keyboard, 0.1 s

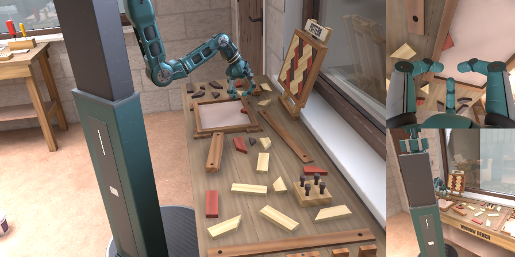R 128 609 1350, -4 100 2, -99 -4 9, 31, tips 0 -24 137, 20 12 137, -21 12 137. Base. Camera 1479, -5 48 88, 100 10 0

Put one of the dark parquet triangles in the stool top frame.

> a9 r4 w20 e5 z5
